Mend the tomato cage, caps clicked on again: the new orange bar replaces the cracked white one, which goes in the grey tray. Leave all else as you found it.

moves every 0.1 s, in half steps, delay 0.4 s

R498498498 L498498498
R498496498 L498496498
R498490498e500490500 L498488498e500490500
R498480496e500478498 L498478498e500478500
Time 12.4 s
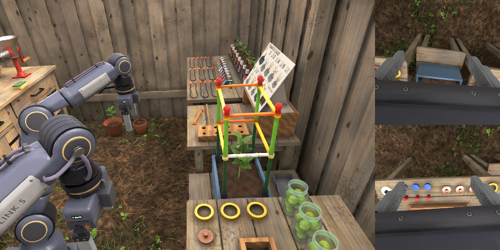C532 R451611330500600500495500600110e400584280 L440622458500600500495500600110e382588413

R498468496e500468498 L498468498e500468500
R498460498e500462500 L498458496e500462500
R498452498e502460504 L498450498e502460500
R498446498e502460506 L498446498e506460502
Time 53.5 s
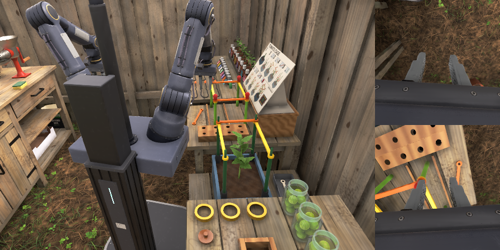C532 R518637563500600500403500526040e511532500 L373629577500600500403500526040e358529512

R488596533
R497600522
R499600520
R501594518
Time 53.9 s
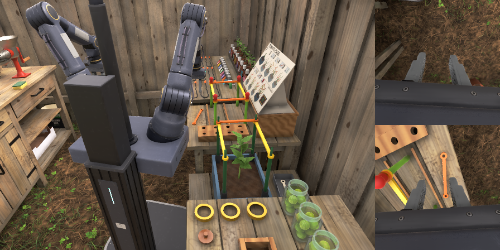C532 R505648578500600499405501531040e505539518 L373629577500600500403500526040e358529511

R501588516
R501566510
R500542506
R500516502
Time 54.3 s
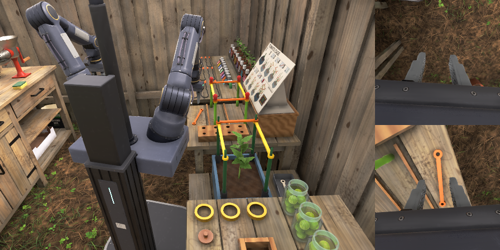C532 R504671584500600500405500531040e504552534 L373629577500600500403500526040e358529511

R500504500
hold
hold
hold
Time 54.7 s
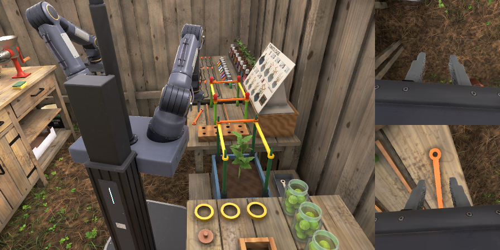C532 R504685587500600500405500531040e504562542 L373629577500600500403500526040e358529511

hold
R502498496
hold
hold
R502500498
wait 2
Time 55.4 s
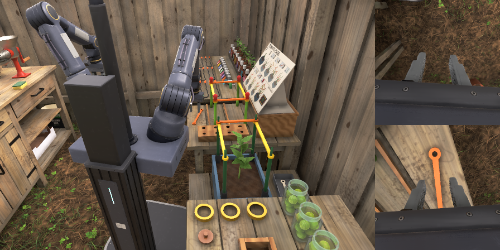C532 R504686587500600500405500531040e504563543 L373629577500600500403500526040e358529511

R502510502
R502522506
R504536508
R504546506500498500500
R502546504
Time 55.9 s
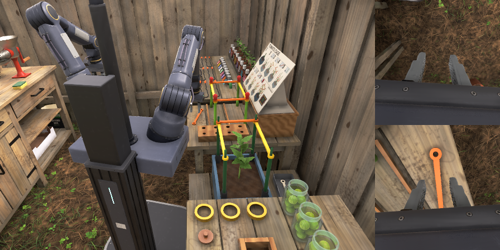C532 R504686587500600500405500531040e504563543 L373629577500600500403500526040e358529511

R500542500
R500534498
R502526498
R502514498
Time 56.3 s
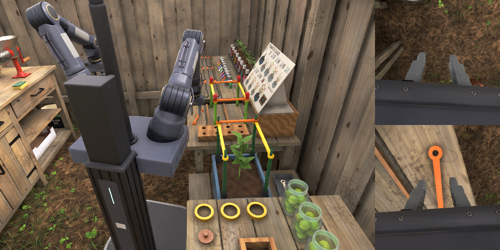C532 R505694589500600500405500531040e505569546 L373629577500600500403500526040e358529511

hold
hold
R500498498500500500460
hold
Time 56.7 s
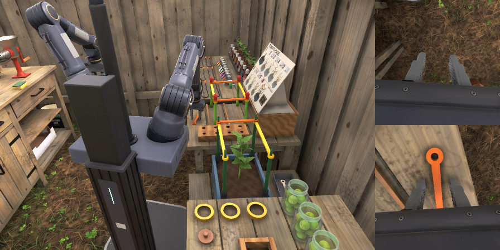C532 R505702589500600500405500530040e505575550 L373629577500600500403500526040e358529511

hold
hold
hold
hold
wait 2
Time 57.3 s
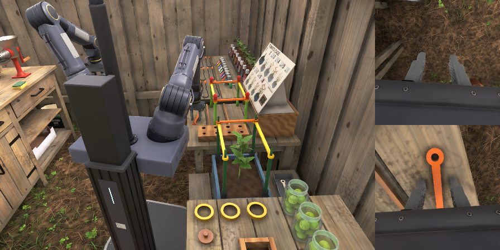C532 R505702589500600500405500530033e505576550 L373629577500600500403500526040e358529511

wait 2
R500484498
R500464498
R500434498
R500410498
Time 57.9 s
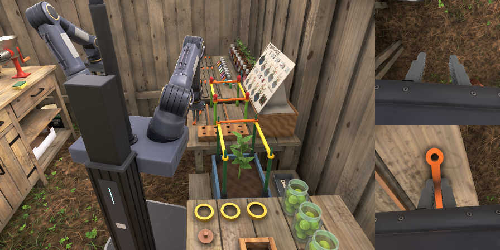C532 R505702589500600500405500530012e505576550 L373629577500600500403500526040e358529511

R500394498
R500392498
R500392498
R500390498
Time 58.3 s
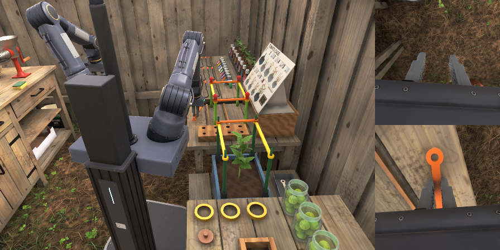C532 R505692589500600500405500530012e505570547 L373629577500600500403500526040e358529511

R500388498
R500392500
R500392500
R502402498
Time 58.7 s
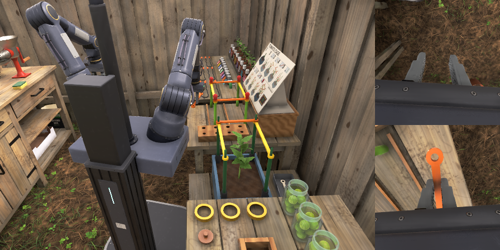C532 R505668589500600500405500530012e504555536 L373629577500600500403500526040e358529511

R502428498
R500454498
R500478498
R500492498
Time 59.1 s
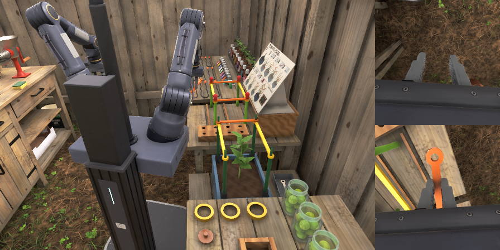C532 R505645589500600500405500530012e504544525 L373629577500600500403500526040e358529511

hold
hold
R502500498
hold
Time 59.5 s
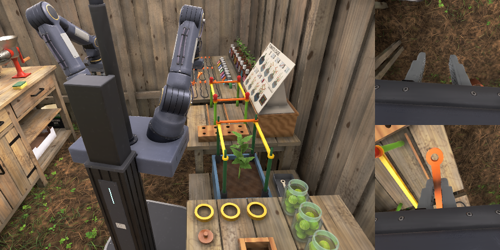C532 R505636589500600500405500530012e504540520 L373629577500600500403500526040e358529511

R502500498
R502502498
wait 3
B500501498
B501502493
